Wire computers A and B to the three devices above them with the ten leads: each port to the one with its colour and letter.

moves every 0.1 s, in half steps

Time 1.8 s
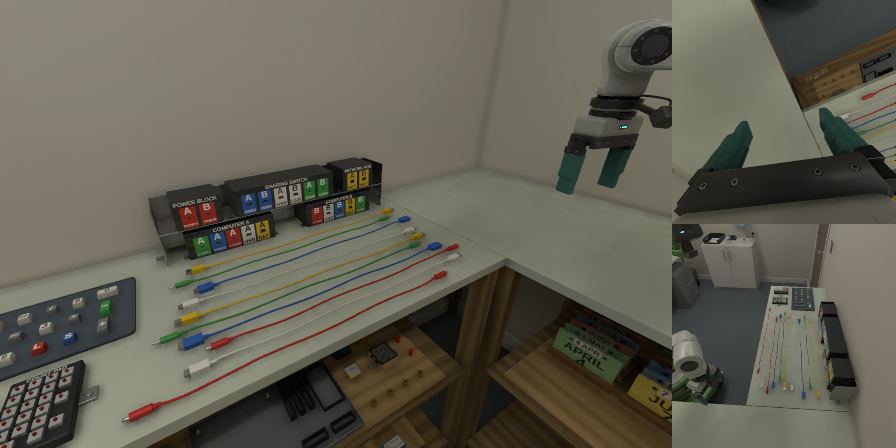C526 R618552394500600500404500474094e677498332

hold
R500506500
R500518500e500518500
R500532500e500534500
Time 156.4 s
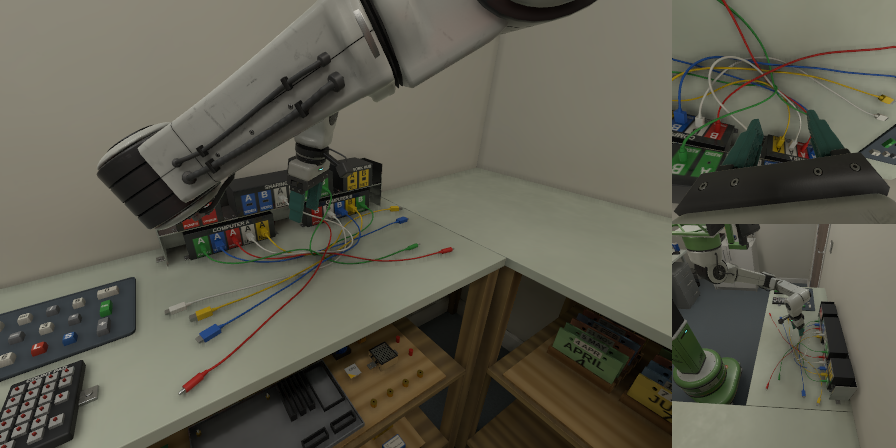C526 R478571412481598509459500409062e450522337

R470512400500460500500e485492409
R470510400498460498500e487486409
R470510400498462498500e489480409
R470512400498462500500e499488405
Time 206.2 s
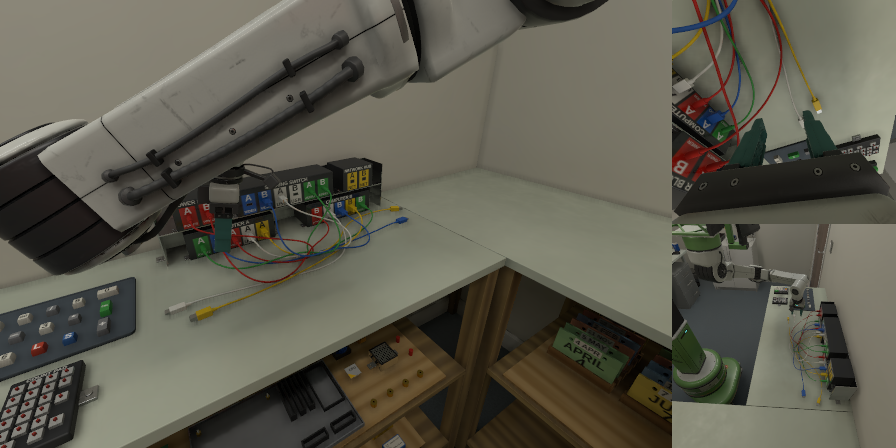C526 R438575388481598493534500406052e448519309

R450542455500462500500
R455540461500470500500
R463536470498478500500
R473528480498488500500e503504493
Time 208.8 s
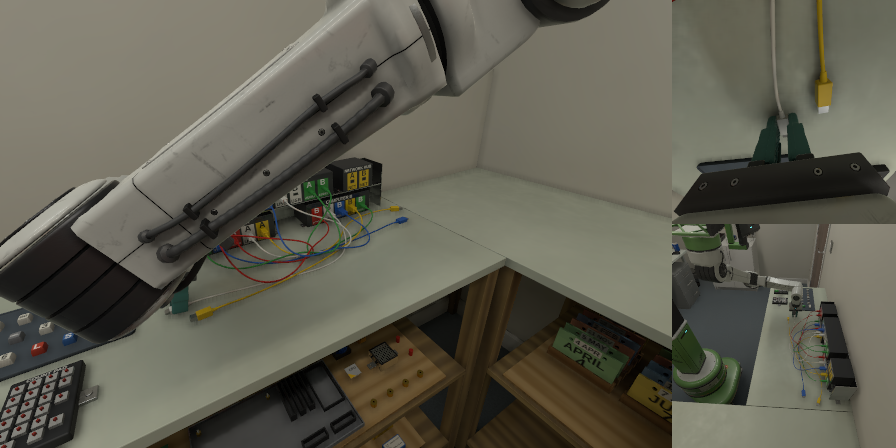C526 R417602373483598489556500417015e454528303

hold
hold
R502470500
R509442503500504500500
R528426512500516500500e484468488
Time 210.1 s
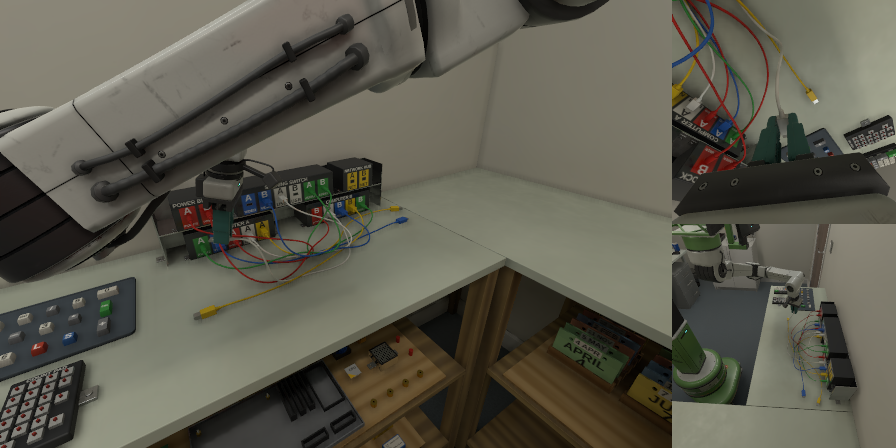C526 R443569387479598499505500400015e447514305

R556494548500540498500e488490540
R555502550500540498500
R555504550500540500500
R555506552500540500500
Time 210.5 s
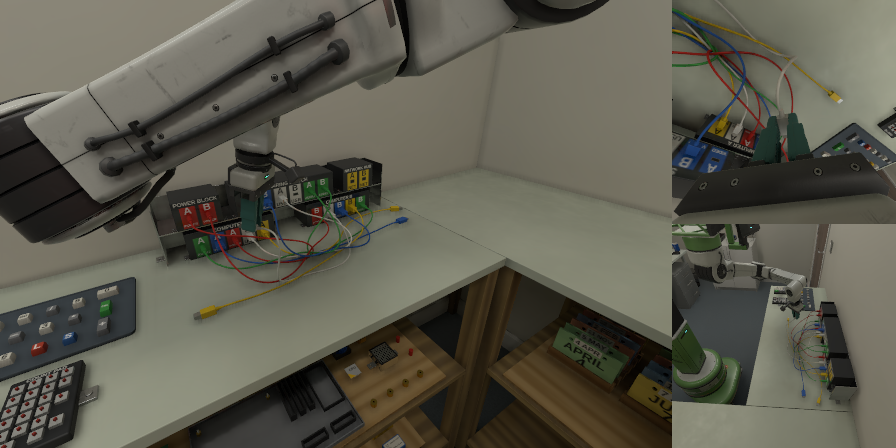C526 R453569396480598504479500402015e445513315

R553506554500540500500
R548504561502538500500e497492559
R545502568502538500500
R540500575500540500500
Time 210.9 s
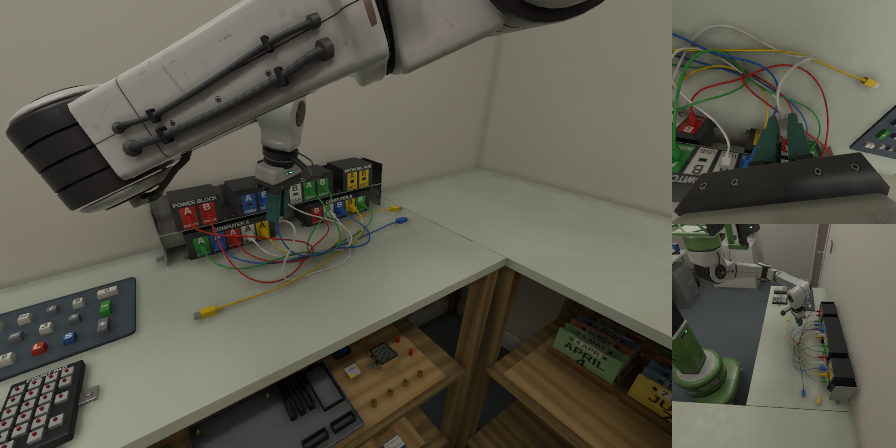C526 R465570410482598511449500414015e444512327

R538496583500540500500
R533494590502538500500
R529492595502538500500e513482583
R528492597500540500500e516476585
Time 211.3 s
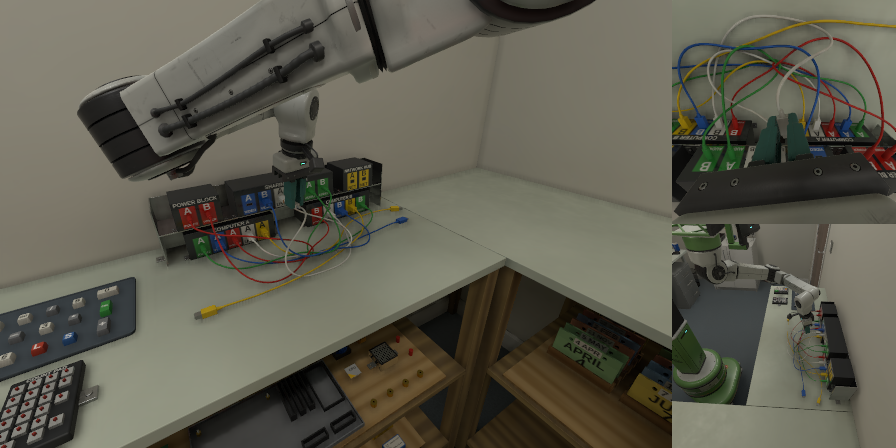C526 R472569429486598515426500433015e446510345

R523496594500538500500
R510514577502526500500
R495528558502514500500
R490528536
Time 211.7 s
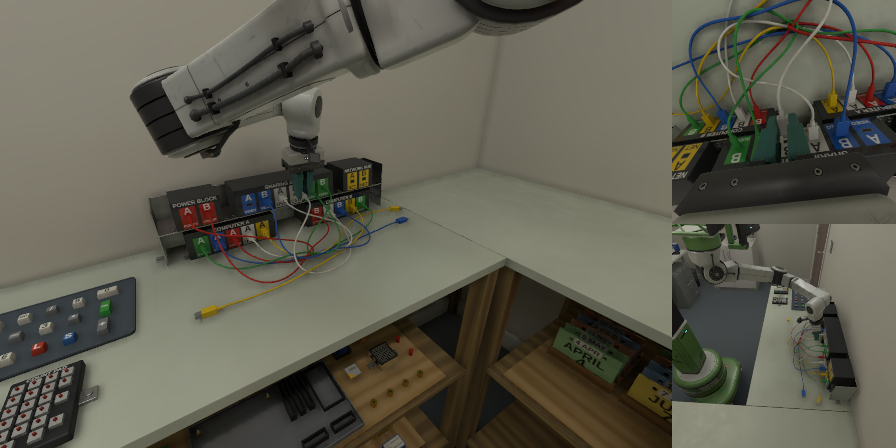C526 R475571445490598517414500448015e451509358

R489516522
R492506511
hold
hold
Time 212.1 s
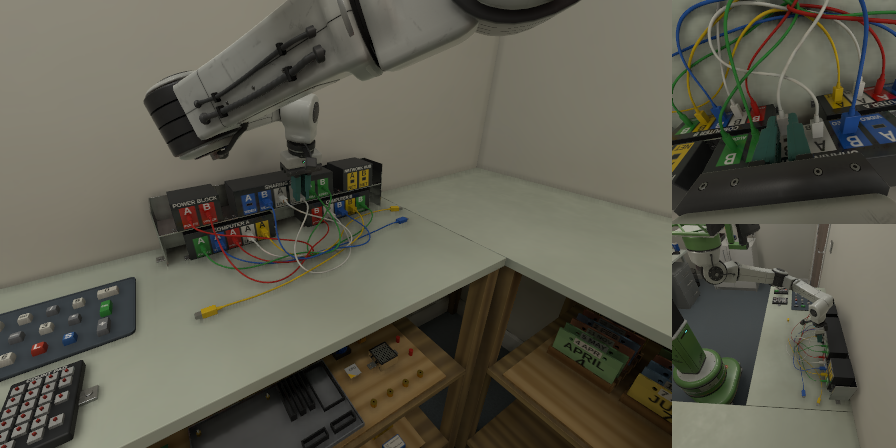C526 R473574449490598518414500449015e453510361

hold
R498500502
R495500505
R493498507500500502500
R493498509
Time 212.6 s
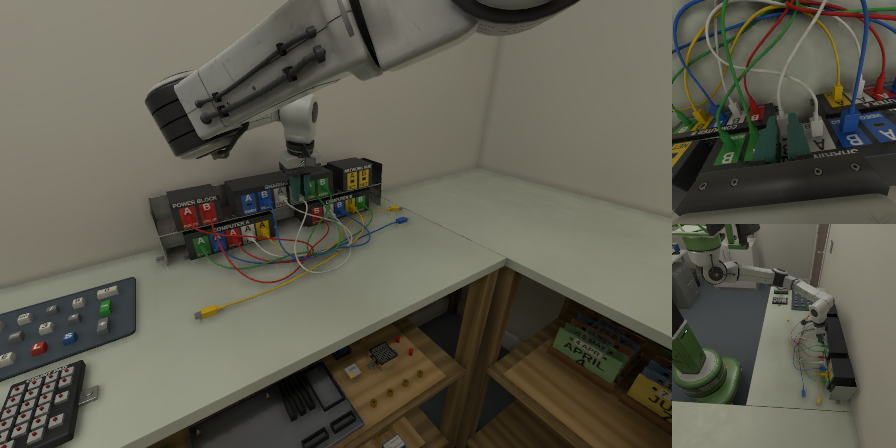C526 R472574450489598518414500449015e453509361

R494498511
R496500511
R492498511
R490498514
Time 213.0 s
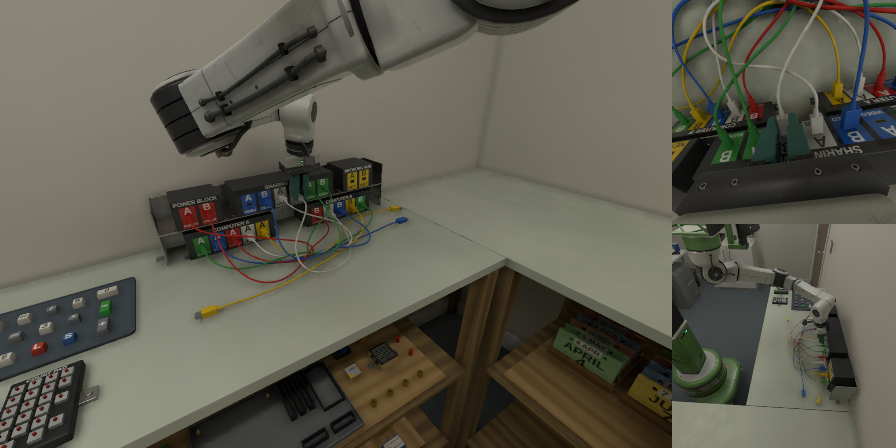C526 R471574451490598517414499449015e454509363

R489498518
R487498520
R485498523
R500500500502500502500
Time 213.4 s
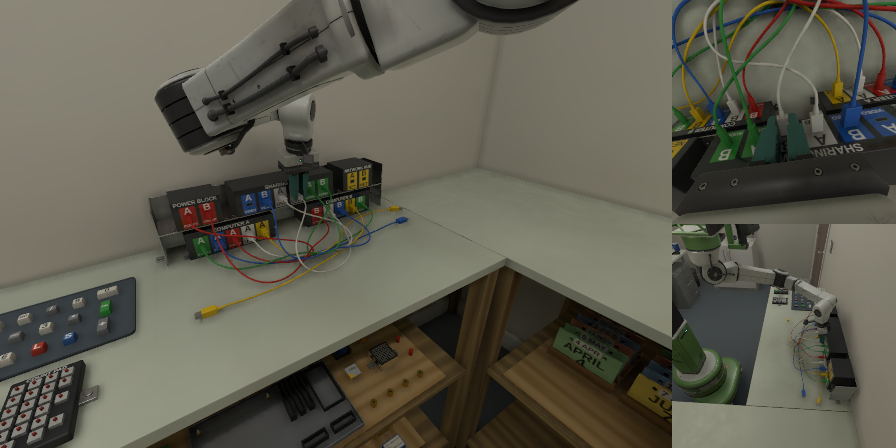C526 R471574452490598515414499449015e454509364

R501500496
hold
R501500496500500500500
hold
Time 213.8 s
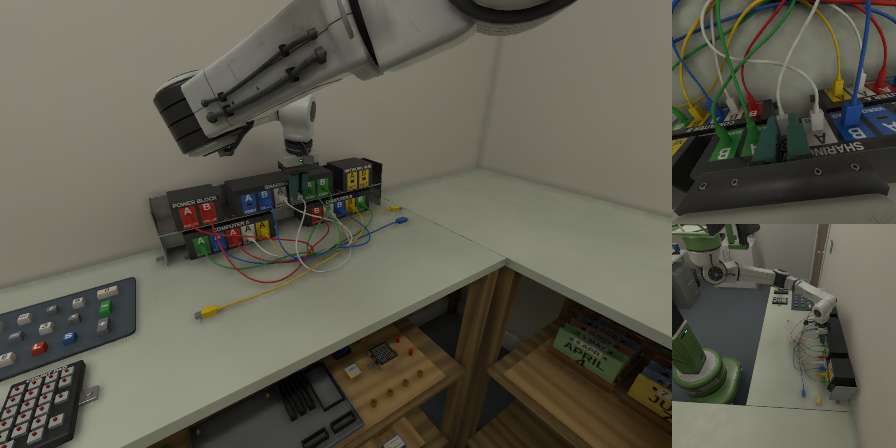C526 R471574453490598517414499449015e454509363

hold
R493498507502500502500
R488498516
R487498518
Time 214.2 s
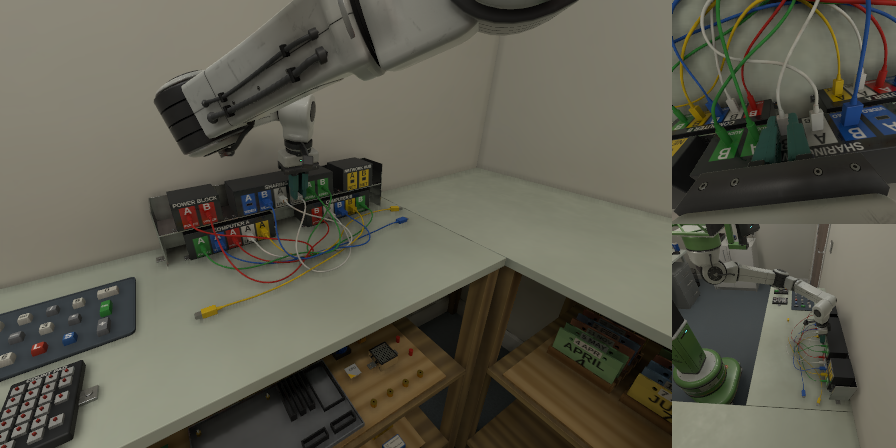C526 R471574453490598517414500450015e454510364

hold
hold
R493498509
R496498503507500503510
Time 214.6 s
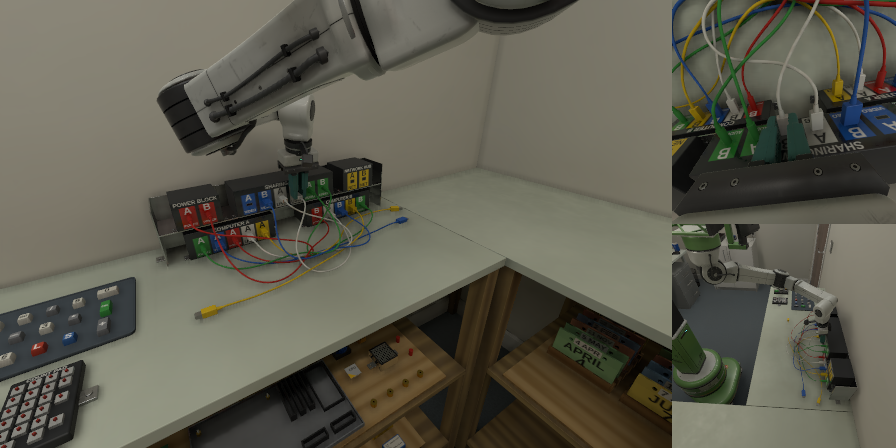C526 R471574453490598515414499449015e455509364

R498498500
hold
hold
hold
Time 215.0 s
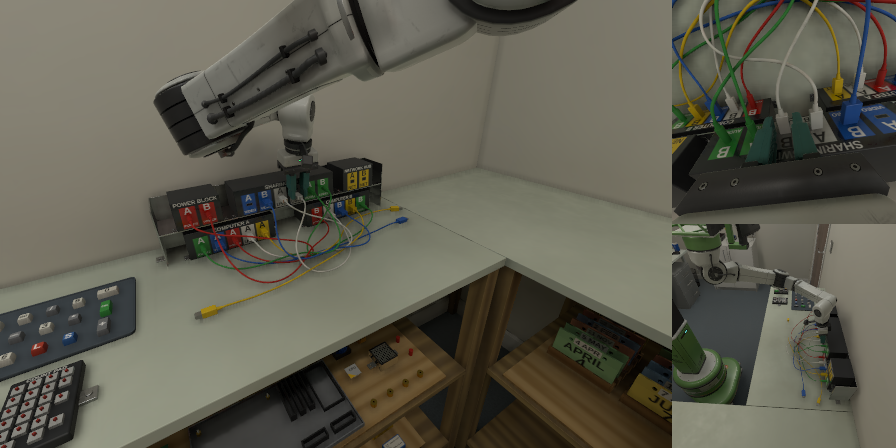C526 R470574453489598517414500449025e454510363

hold
hold
hold
R508478487
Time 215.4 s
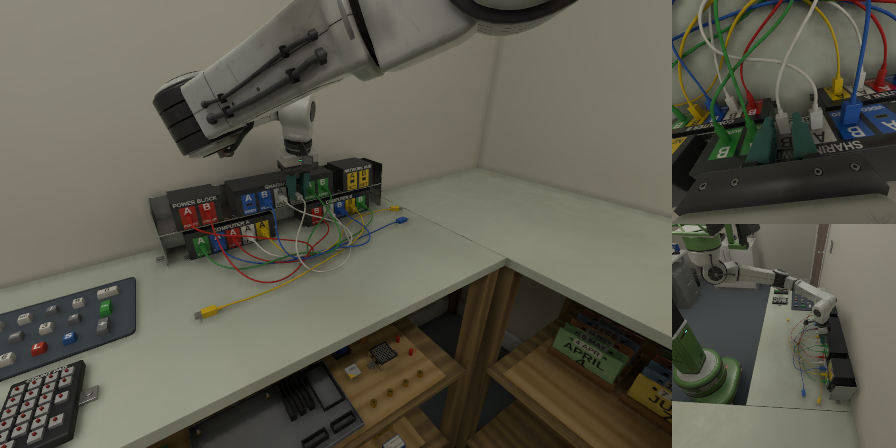C526 R470574453489598518414500449025e454510363

R520456474500502500500
R537456480500514500500e486478490
R551472492500528500527e494482503
R559488503500538500500
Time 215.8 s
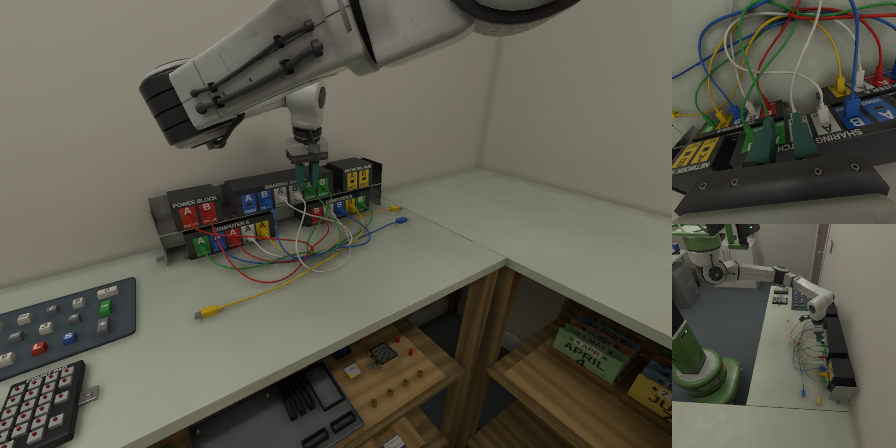C526 R477566449491598519409500459025e452506361

R558496507500540500500
R558500511500540500500
R558500511500538500500
R558502511500538498500
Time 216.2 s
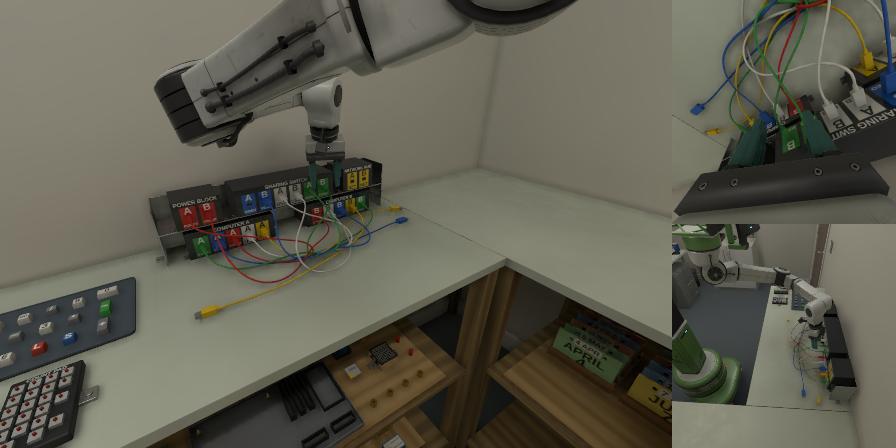C526 R491566452497598521400499490052e454506365

R556502509500538498500e514496524
R556500509500540500500
R556500509500540500500
R558502509500538500500
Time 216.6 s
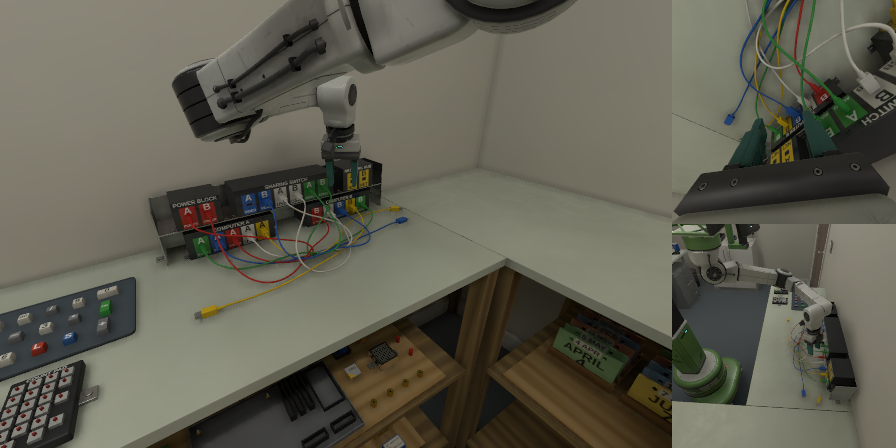C526 R503567454504598520402500519052e457506371

R556502509500538500500
R556506509500540500500
R556510509500538500500
R556518509500538500500e525502530
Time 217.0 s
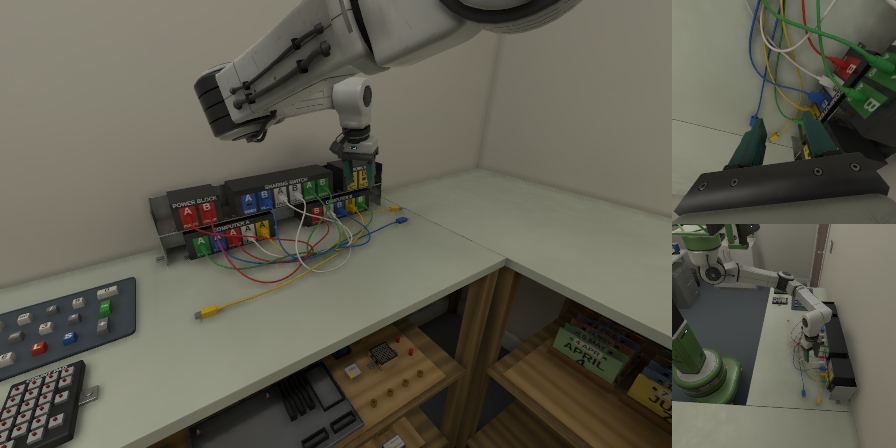C526 R516568456509598518411500546052e462507376

R556524509500538500500
R556532509500538500500
R556540509500538500500
R556544509500540500500
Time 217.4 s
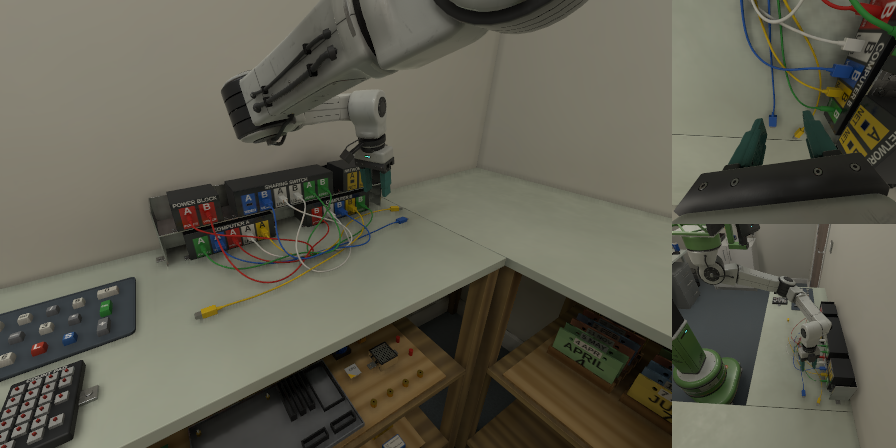C526 R527576458514598515428500570052e469509383

R556546507500538500500
R550544508502530500500
R540538508500522500500
R528528508500512500500
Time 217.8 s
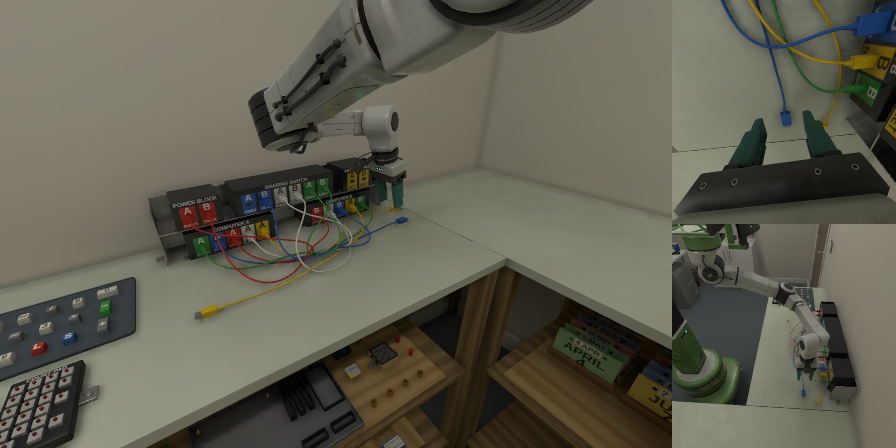C526 R537585459517598511444500583052e477514388

R519520507
R509512505
R504504501
Re498494502
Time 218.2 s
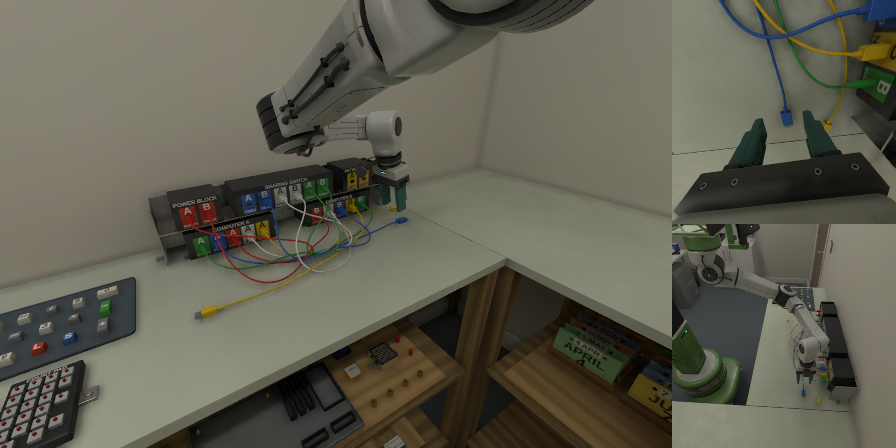C526 R539587460517598512444500583052e479516389

hold
hold
R500500500
R502502502500500500478
R509512507
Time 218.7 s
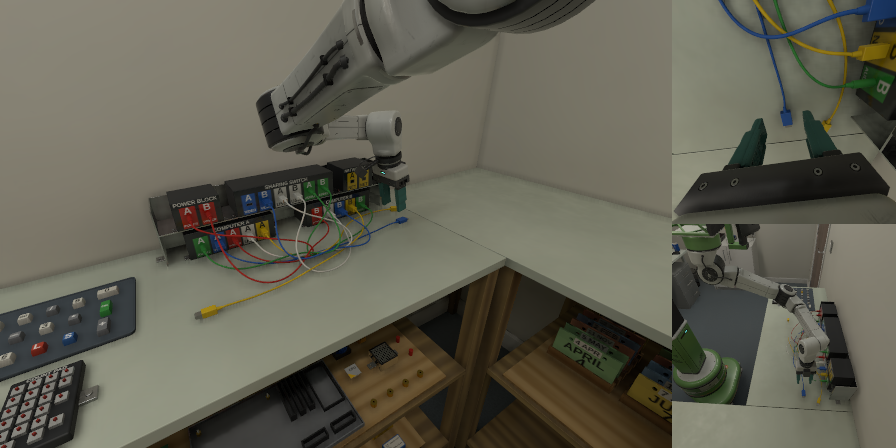C526 R539587460517598512444500583052e480515389

R518524511
R527540518
R532550523
R527548518
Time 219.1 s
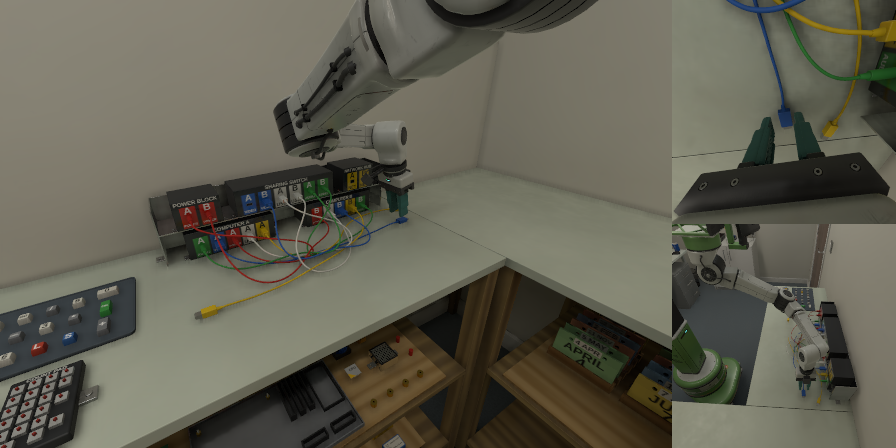C526 R544595464517598511444500583030e487519392

R516538510
R507526505
R502516502
hold
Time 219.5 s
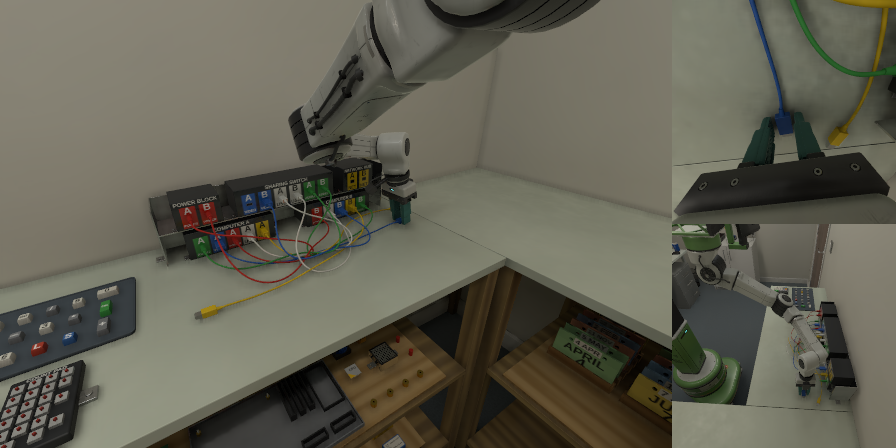C526 R546602466517598511444500583030e491522393

hold
R500500500500500498470
hold
R500500500500500500500
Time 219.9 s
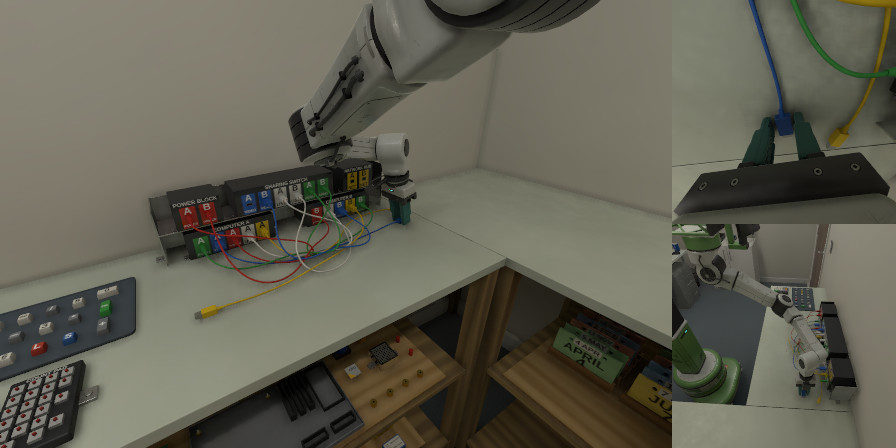C526 R546602466517598511444500583030e492522393

hold
hold
hold
hold
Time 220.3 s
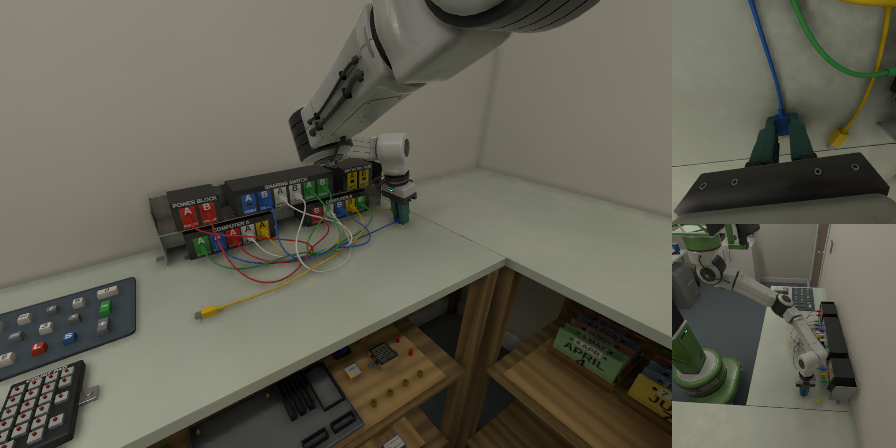C526 R547602466517598511444500583019e492522393

hold
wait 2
R500474498e486482504
R497446492500498500500
R483430470500488500500
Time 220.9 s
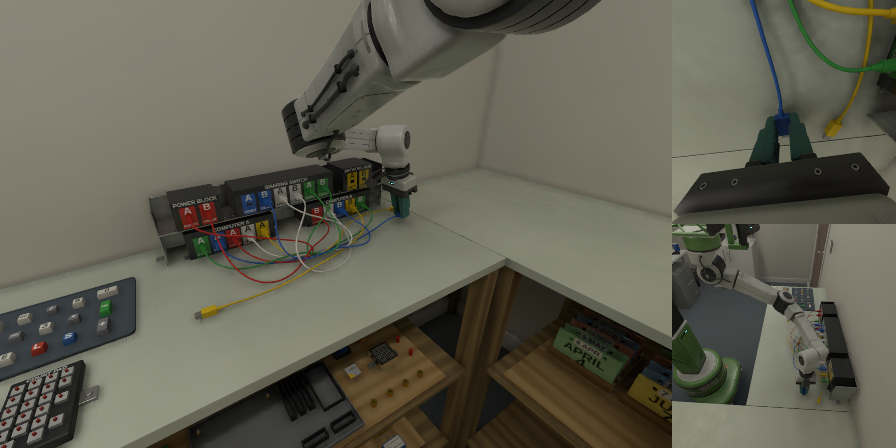C526 R546595464517598512443500582019e489519393

R471432446500478500500
R465436431500472500500
R462438425498472500500
R459438423498470500500e431476450
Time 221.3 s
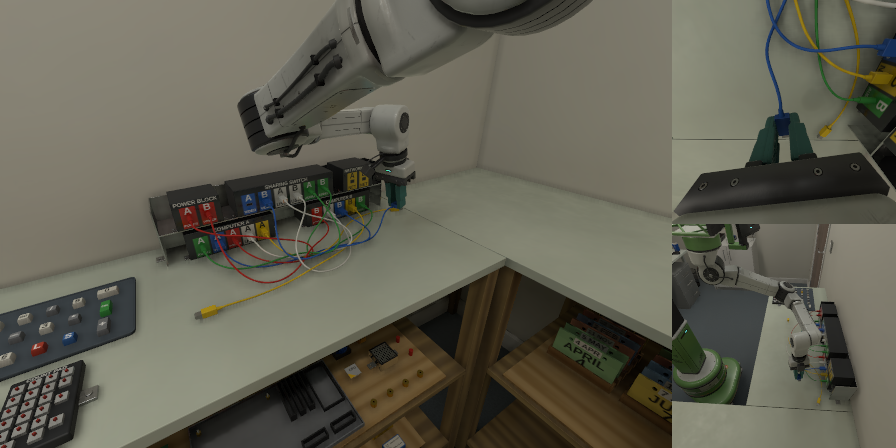C526 R538581450514598516428499569019e473515384

R457440424498468500500e435474448
R452446427498468500500e440480443
R444452430498466498500e443486436
R435462437498464498500e447488434
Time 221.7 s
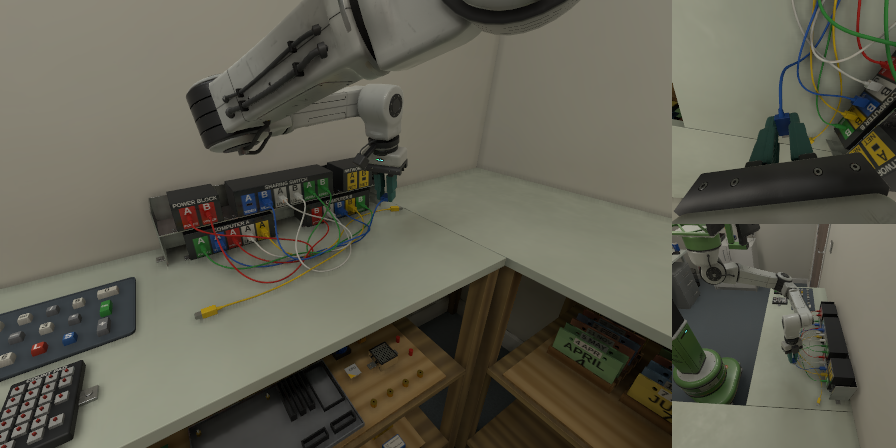C526 R527570435511598518413500549019e460511372

R429470447498462500500
R424480455500462500500
R421488462500464500500
R417494465498464500500
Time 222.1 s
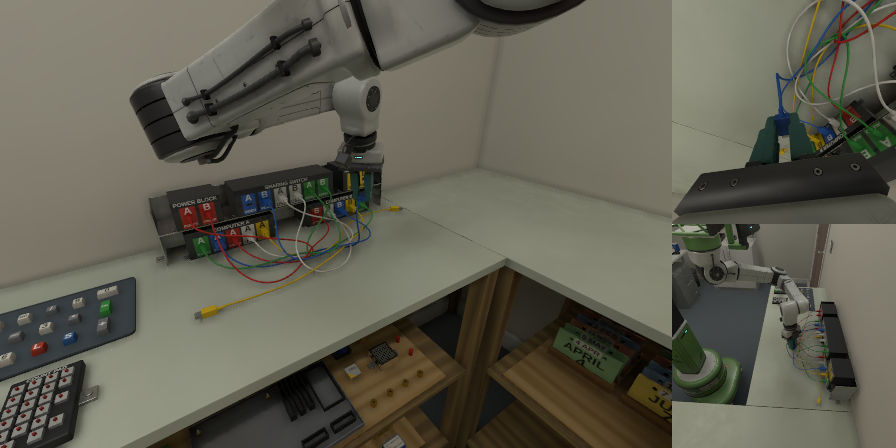C526 R511566425505598520403500524019e451510356

R416494469498464500500e473492433
R415496473500464500500e475490433
R409498478500464500500
R405500487500462502500
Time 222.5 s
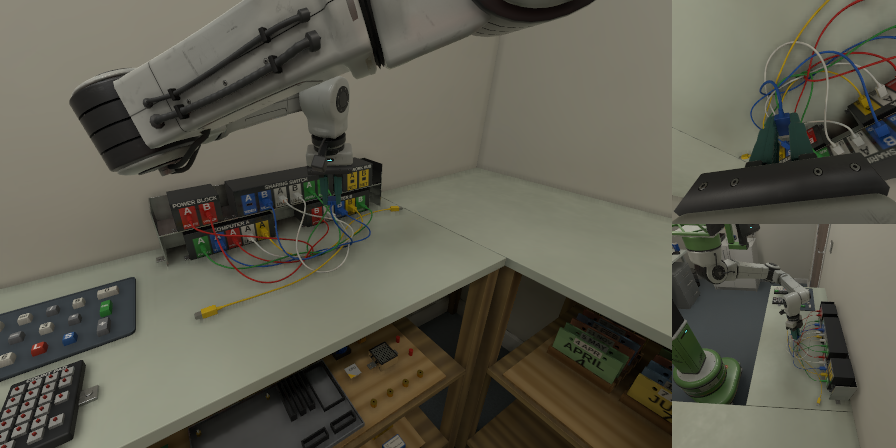C526 R492566420500598521400501497019e445509342

R400500496500462502500
R397504504498464500500
R397506512498468500500e494494477
R398508520500468500500e496492488
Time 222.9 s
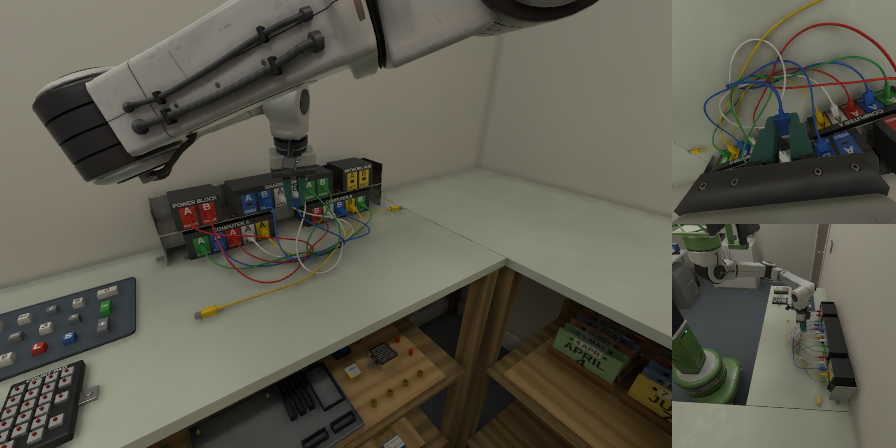C526 R470567422495598519404500472019e444509334

R396508523500468502500e497494494
R397508525500468502500e498498502
R403512526500472502500e500498510
R429524527500480502500e505504519
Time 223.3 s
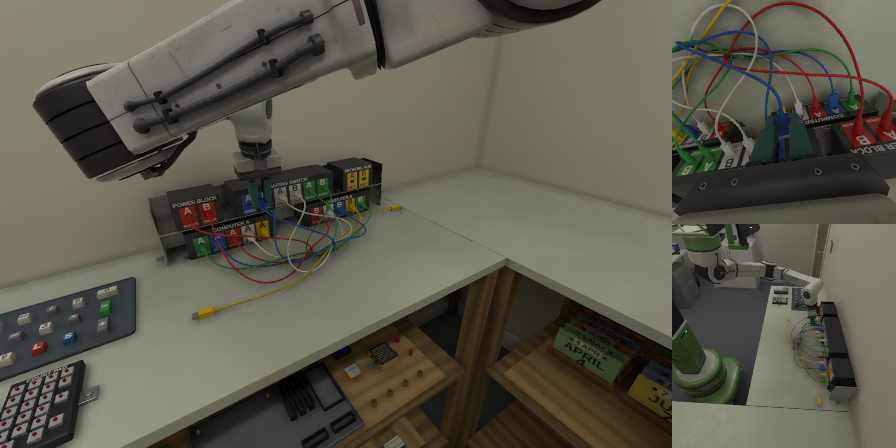C526 R451569426491598518412500453019e444508334

R456532529e508510525
R478528526e508510523
R487516520502500500500e505506517
R496504513
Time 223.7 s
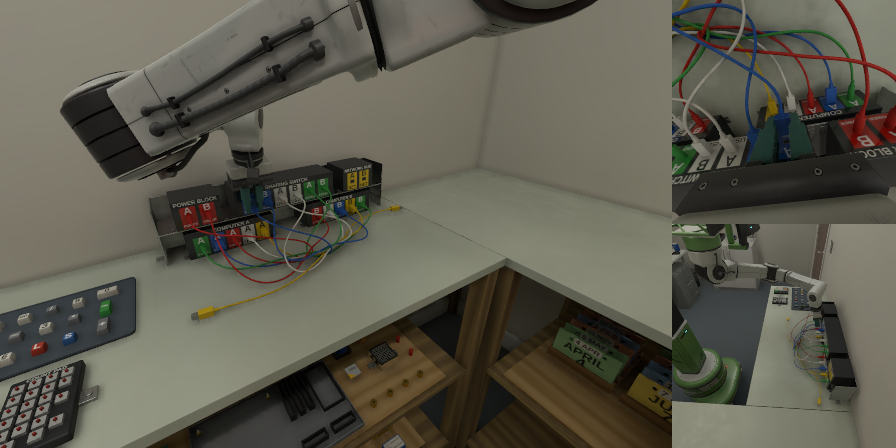C526 R444574432490598518414500450019e445510339

R499502504
hold
R500498500
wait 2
R500500500
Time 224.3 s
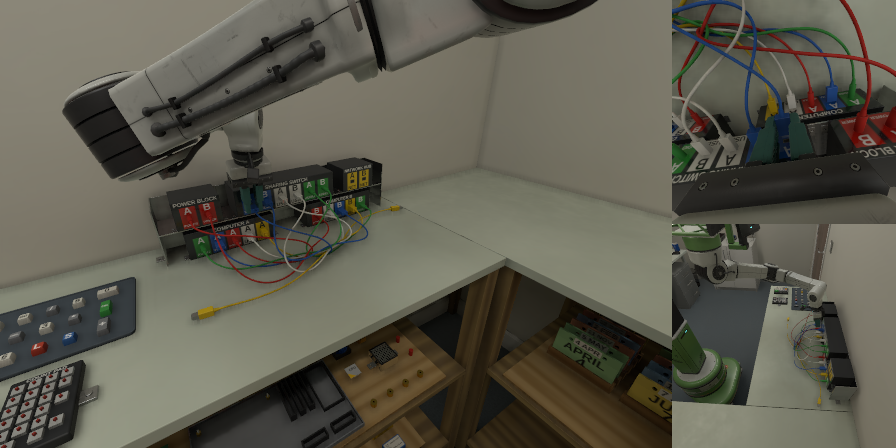C526 R444574432490598518414500450019e445510340

R499500504
R497500507498498500500
R495498509
R496498511500500500500
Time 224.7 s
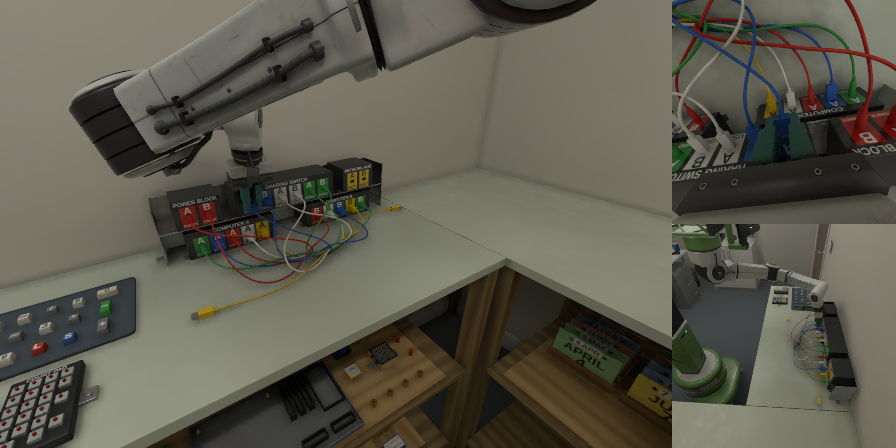C526 R444575434489598517414500449019e445509341

R494498511
R493500509
R494500511
R492500513
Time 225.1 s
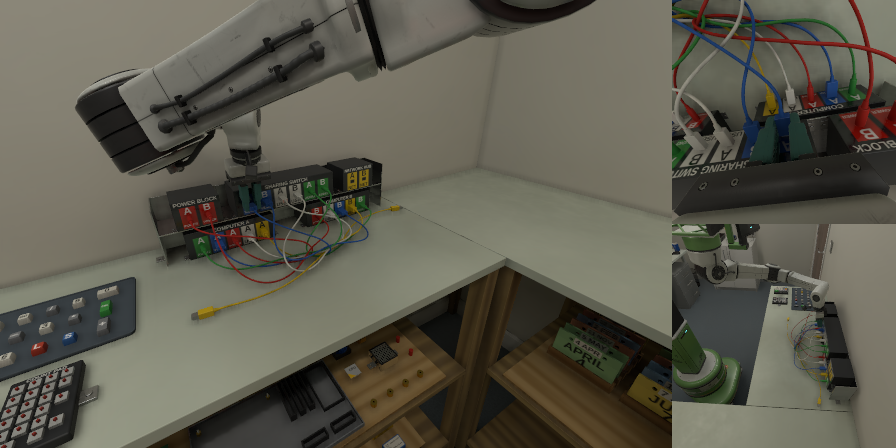C526 R443574435490598517414500449019e446509343

R490500516
R491500518
R491500518
R491500518
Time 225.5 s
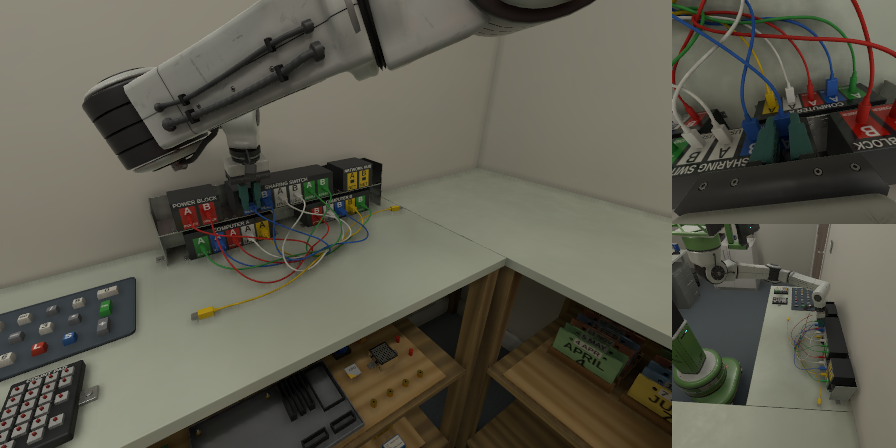C526 R442574436491598515414500449019e446509345

R500500502500500500500
R500500502502500502500
hold
hold
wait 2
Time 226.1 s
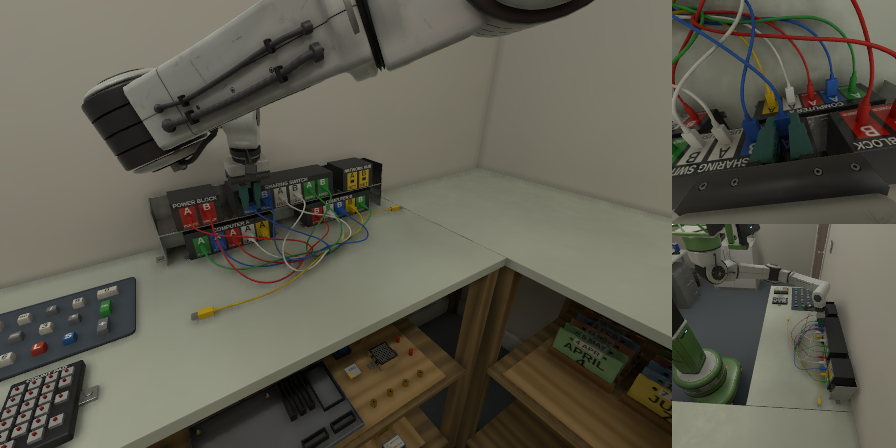C526 R442574436490598516414500449019e446509345

R500500502504502501510
R502500500
hold
hold
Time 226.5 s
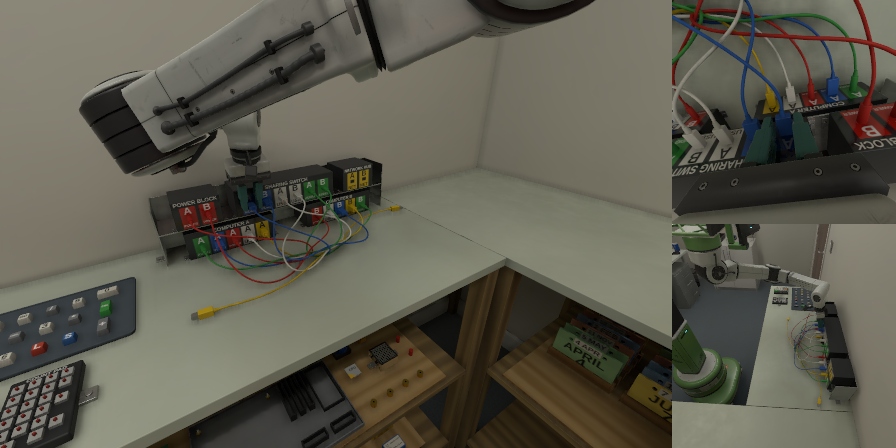C526 R442574436490598517414500449027e446510344

hold
hold
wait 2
R508478487
R519458479500502500500
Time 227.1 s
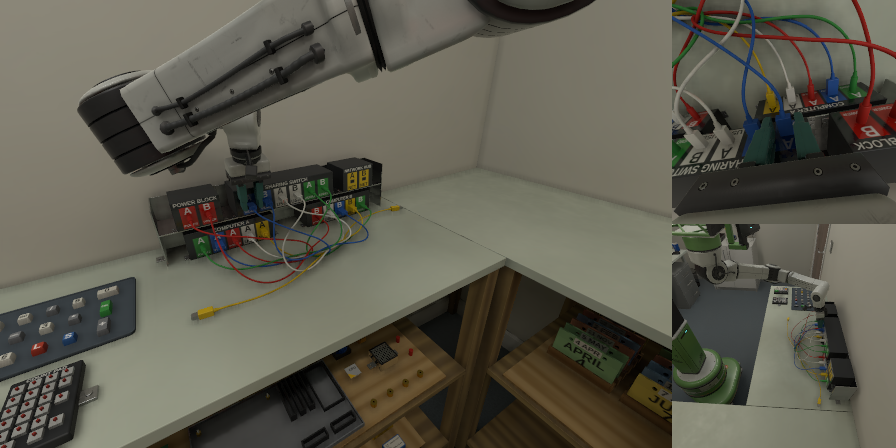C526 R443573435490598517414500450029e446509342

R543458491500512502500
R567472514500524502523e499484516
R580484532498532502500
R579494540498536500500
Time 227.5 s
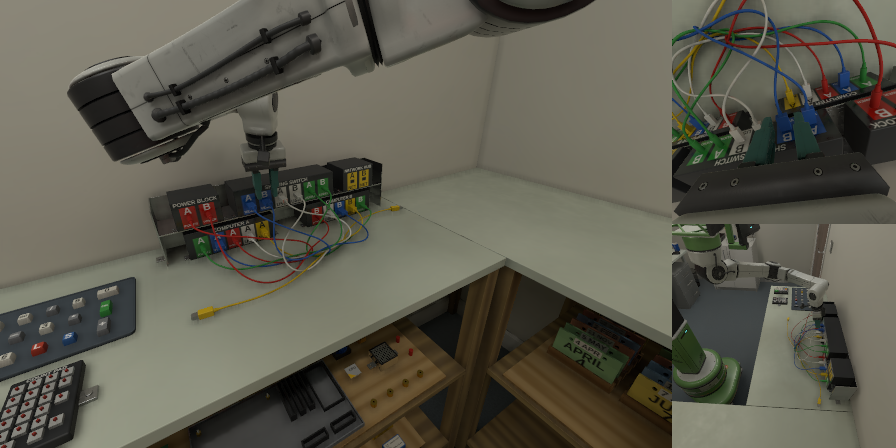C526 R455566437491598519407499463029e445506345

R584500543498538500500
R584500541500536502500e516496552
R585500539500536502500e518496550
R585500537500536502500e520498549
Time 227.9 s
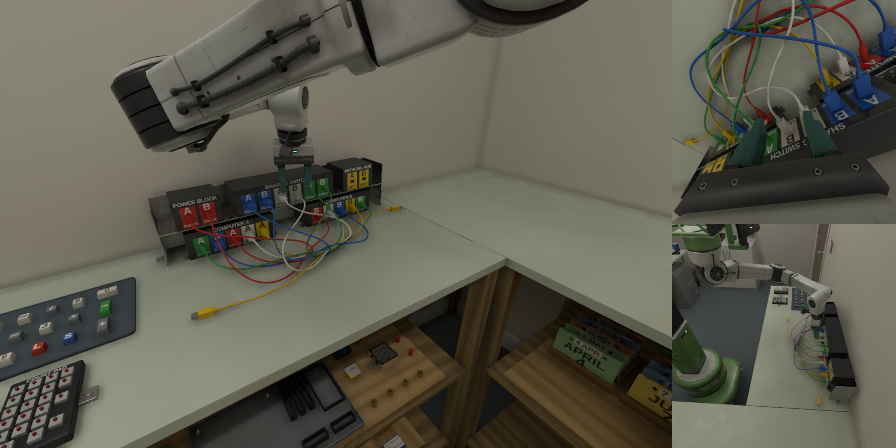C526 R473566446495598520401497489052e449506356

R587500535500536500500e522496549
R586500533500536502500
R586500531500536502500
R586502531500536502500
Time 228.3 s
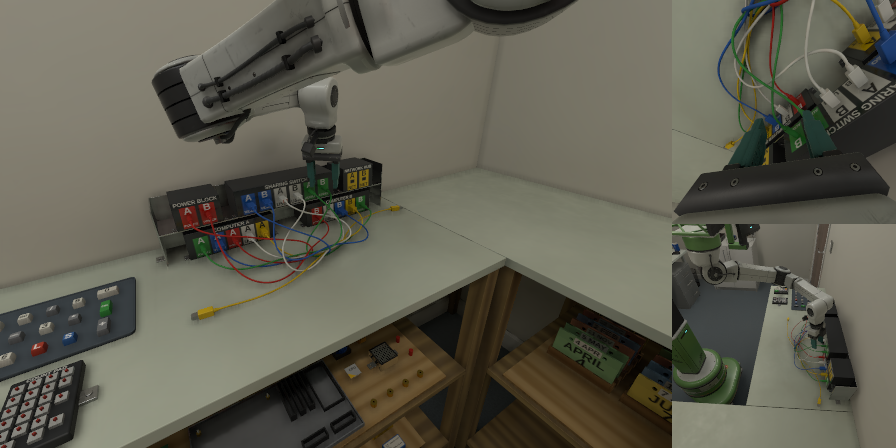C526 R491567453499598521401496516052e454505367

R584504533502536500500
R585510537502536500500e539500555
R584518541500536502500
R580524546500536502500
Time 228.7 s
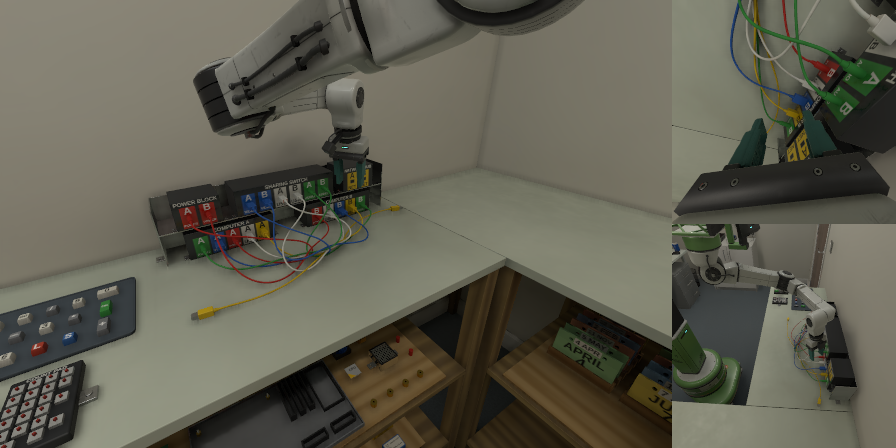C526 R507568460504598521408495539052e463506379

R577532549502536502500
R573540551502536502500
R572544555502536502500
R570546556502534500500e575512553
